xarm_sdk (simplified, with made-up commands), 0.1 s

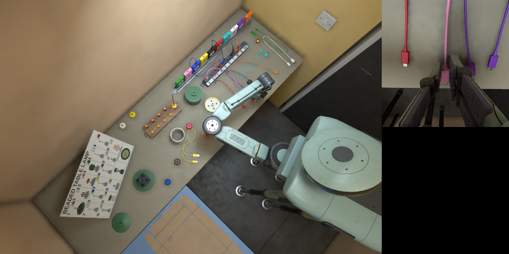R 451 -314 39, -3 1 -100, -25 -97 0, 12. Base. Camera 552 328 1440, 10 -21 -97, -87 -49 1
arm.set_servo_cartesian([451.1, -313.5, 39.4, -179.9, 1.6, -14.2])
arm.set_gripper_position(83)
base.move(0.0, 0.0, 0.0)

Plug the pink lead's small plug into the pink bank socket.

arm.set_servo_cartesian([455.1, -312.5, 75.2, -180.2, -0.7, -14.2])
arm.set_gripper_position(1)
base.move(0.0, -0.1, 0.0)
